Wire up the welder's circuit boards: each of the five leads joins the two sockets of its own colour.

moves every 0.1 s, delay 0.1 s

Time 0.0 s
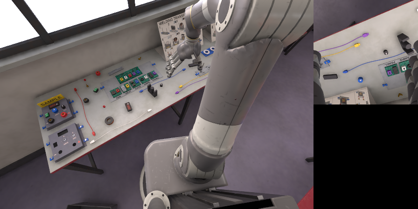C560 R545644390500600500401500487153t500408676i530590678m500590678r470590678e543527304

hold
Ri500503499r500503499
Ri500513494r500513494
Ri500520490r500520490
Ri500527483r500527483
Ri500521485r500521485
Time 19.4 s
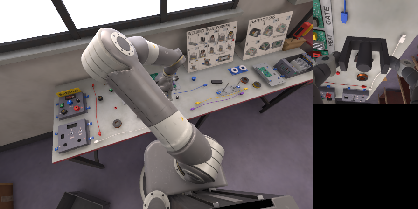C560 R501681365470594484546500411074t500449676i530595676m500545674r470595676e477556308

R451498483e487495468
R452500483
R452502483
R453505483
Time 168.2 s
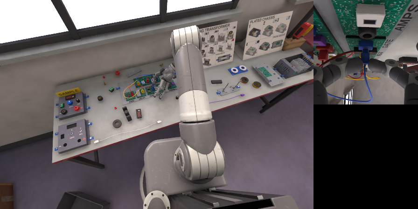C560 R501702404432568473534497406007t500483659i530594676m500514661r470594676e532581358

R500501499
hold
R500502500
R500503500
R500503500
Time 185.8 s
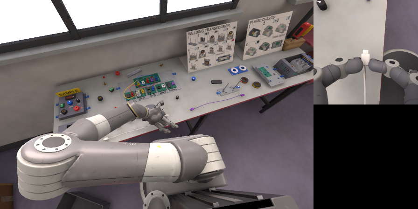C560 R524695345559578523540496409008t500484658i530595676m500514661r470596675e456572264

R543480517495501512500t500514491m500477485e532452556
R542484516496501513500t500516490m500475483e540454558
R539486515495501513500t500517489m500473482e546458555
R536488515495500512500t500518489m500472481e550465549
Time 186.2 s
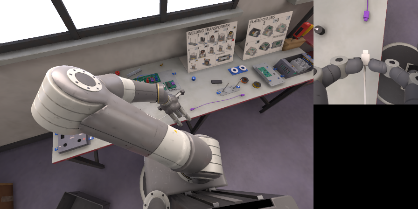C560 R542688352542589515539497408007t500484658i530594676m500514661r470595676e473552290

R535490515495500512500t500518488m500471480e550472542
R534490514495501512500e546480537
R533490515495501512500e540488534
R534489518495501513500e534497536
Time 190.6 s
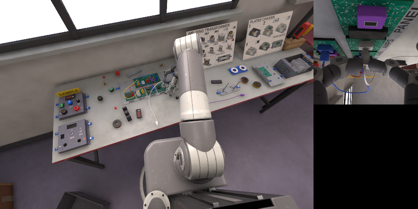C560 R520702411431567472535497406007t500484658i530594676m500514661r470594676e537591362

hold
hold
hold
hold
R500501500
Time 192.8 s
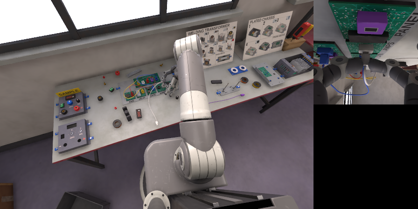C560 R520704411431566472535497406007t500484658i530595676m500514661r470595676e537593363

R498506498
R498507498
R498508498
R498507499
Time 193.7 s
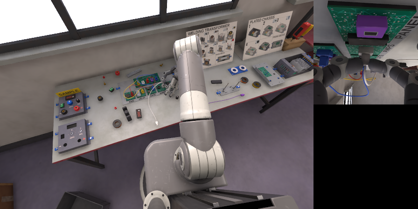C560 R520705411431566472535497406007t500484658i530595676m500514661r470595676e537593363

R499501500t500498500m500501500
Rt500497500m500503500
R499500500t500496500m500504500
R500498500t500492500i500508496m500508500r500508496
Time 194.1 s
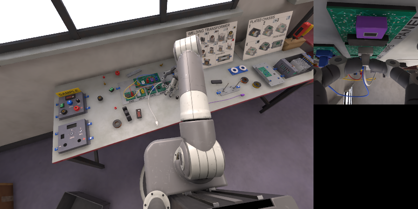C560 R520705410431566472535497406012t500481658i530595676m500516661r470595676e537593363

R502494501i500517491r500517491
R505490501t500496500i500519489r500517490
R510486502i500516489r500516489
R515481502i500512491r500514489
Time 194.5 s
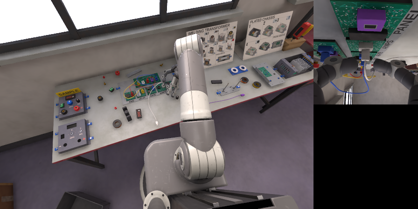C560 R522701411431566472535497406024t500475658i530614666m500523661r470613666e538591362

R517472496500497500500i500510492r500511492
R515465486500494500500r500507495
R507467476500489500500i500503497
R498473470500483499500m500500499
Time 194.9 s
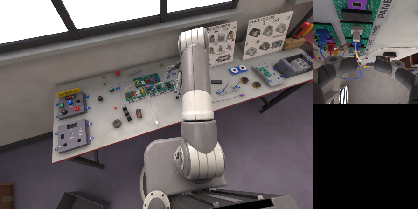C560 R528687405434567466543497410025t500475658i530624658m500523661r470624657e539581359

R492481469500481499500i500501499r500501499
R489486469500481499500
R489491470500481499500
R488494471500481499500
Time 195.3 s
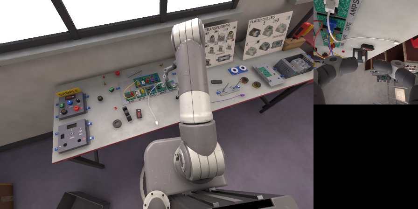C560 R525680391447569450566497425025t500475658i530625657m500523660r470623658e530573354

R487496471500481499500
R488498472500481499500
R488499473500482499500e471495490
R487501473500482499500
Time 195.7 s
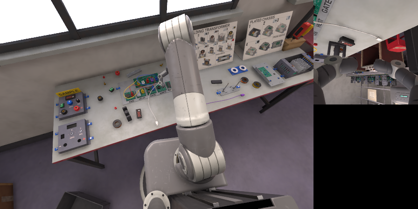C560 R520679378464570438585497447025t500475658i530625657m500523660r470623658e518569349

R487502473500481499500
R488503473500482498500
R488504473500482498500
R487506473500482499500
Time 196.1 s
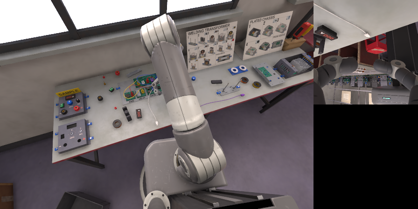C560 R515681366484570431596495472025t500475658i530625657m500523660r470623658e506566343

R487508472500482499500
R488510471500482499500
R488513470501482499500
R488517469501482498500
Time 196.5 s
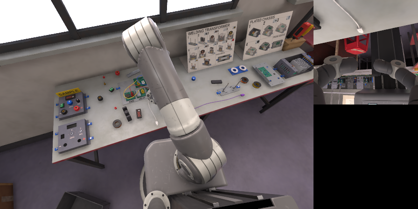C560 R510685353504571430600494500025t500475658i530625657m500523660r470623658e495564335

R489523470501482498500
R491530473500484499500
R495531480500491499500
R498529488
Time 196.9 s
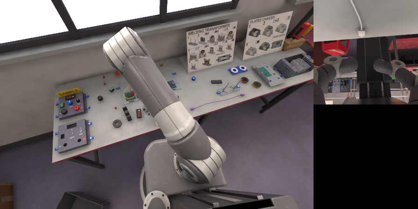C560 R506697341521571432597492522025t500475658i530625657m500523660r470623658e484569330

R499524495
R499517498
R500509499
hold
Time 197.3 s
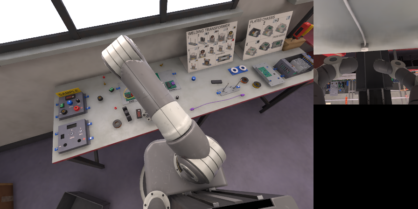C560 R506705340521571432597492522025t500475658i530625657m500523660r470623658e482575332

hold
hold
R501504498500499501500t500501499m500499500
R502509496500499502500t500507497i500497503m500490496r500499500
R502511496500499501500t500503499i500500499m500497500r500501498
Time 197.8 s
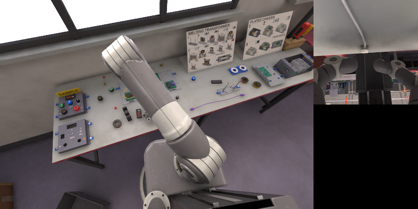C560 R506707339521571433597493523024t500476658i530625657m500522660r470623658e482576333

R501510497500499501500t500506498i500499501m500491497r500501499
R500508498t500513494i500497503m500481490r500500499
R500506500t500501500i500502498m500497500r500505496
Rt500497503m500508505
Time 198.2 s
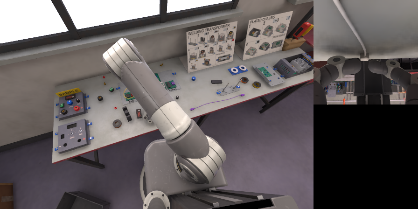C560 R507711338521571433597493523000t500485654i530624658m500507653r470618663e481578333

Rr500505496
Rt500496502r500505496
R501501500i500499501r500503497
hold
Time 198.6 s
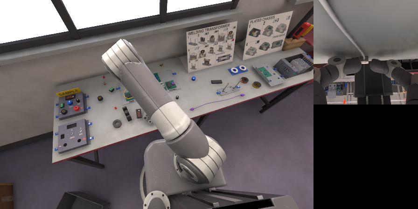C560 R507711338522571433597492523015t500480658i530626656m500518660r470623658e481578333

R500501500t500498500m500502500r500502498
Ri500498502r500503497
R500501499i500497503
R500501498499498502500
R500501497499497502500i500496503r500504496
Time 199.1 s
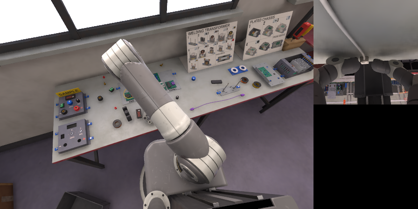C560 R506711338522571434597493524018t500478658i530627655m500520660r470622660e480578333

R501502496499497502500i500496504
Ri500495504
Ri500494505
R500501499
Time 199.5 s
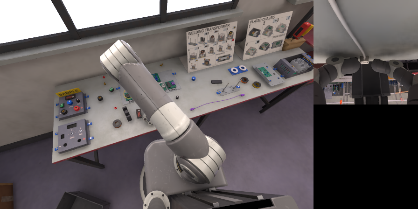C560 R507711337524571434596492527019t500478658i530626656m500520660r470622659e479578332

R499501499499500502500i500492506
Ri500492506
Ri500492506
R499503498498499503500i500499500
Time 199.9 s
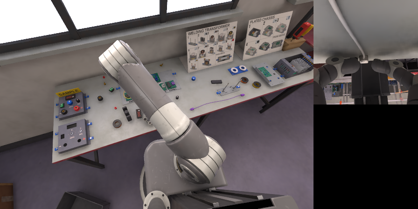C560 R507711337525572435596491527019t500478658i530622659m500520660r470622659e479578331

R498503497498498503500i500500499
R497503497i500500498
R498502498498499504500
Ri500497500
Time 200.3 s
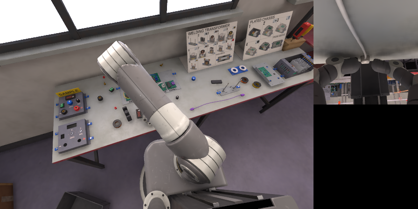C560 R507712336526571435595491529019t500478658i530625655m500520660r470622659e478578331

R499501500i500496501
Ri500497501
hold
Ri500500499
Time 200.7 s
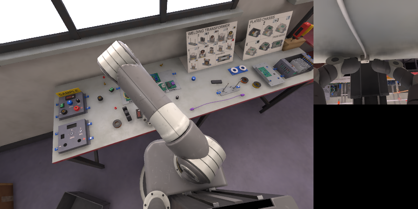C560 R507711336527572435595491529019t500478658i530621658m500520660r470622659e478578330

Rt500505500i500503499m500495500r500503497
hold
Ri500502500m500495500
Rt500504500m500495500r500503497
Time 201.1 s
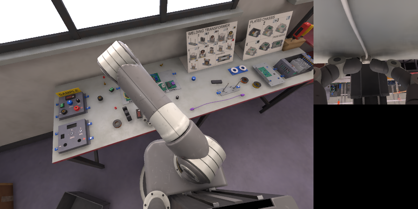C560 R506712336526572435595492529010t500482658i530627655m500515660r470621660e478578331

Rm500498500
Rt500501498i500496503m500495497r500503497
Rt500501498i500495504m500494496r500501499
Rt500503498i500493506m500492496
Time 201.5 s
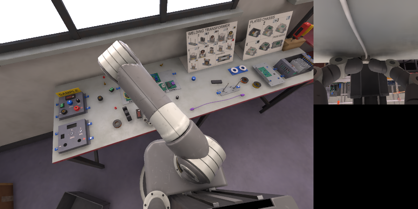C560 R506711336526572435595492529008t500482657i530627655m500514660r470620661e478578331

Rt500504498i500494505r500499500
Rt500505498m500492497
Rt500506497i500493506m500492496r500501499
Rm500491495r500503498
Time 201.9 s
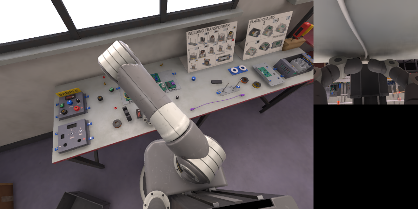C560 R506711336526572435595492529008t500482658i530626655m500513660r470615665e478578331

hold
Rt500507497m500489495r500502498
hold
R500497500t500508496i500493506m500488494r500499501
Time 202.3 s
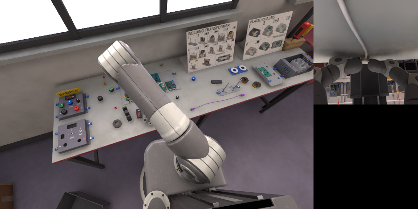C560 R506711336526572435595492529008t500482658i530626655m500513660r470617664e478578331

R500488500t500509495m500487493r500496503
R500477500500501501500t500510495i500493506m500486492
R500468502501502499500t500510494i500494505m500485491r500498501e504477487
R500468502503505496500t500511494i500492506m500484491r500496503
